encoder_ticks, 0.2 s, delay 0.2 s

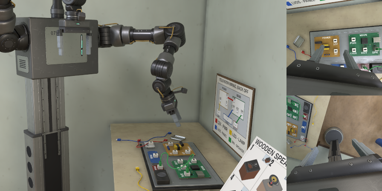R joints 151 14 -118 124 -46 42 -158, 373 -102 544, 0 0 -100, 0 -100 0, 110. L joints 97 34 -134 110 -70 -26 22, 494 395 201, 21 39 -89, 61 -77 -19, 63. Torso joints 925. Base. Camera 1452 -747 640, -71 67 -21, 68 73 2
3761,2209,702,3463,1525,2528,253,110,3156,2440,523,3298,1256,1756,2304,63,925,0,0,2048

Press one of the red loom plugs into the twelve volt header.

3762,2209,702,3461,1524,2531,251,110,3113,2697,623,3301,1284,1822,1936,86,924,0,0,2048
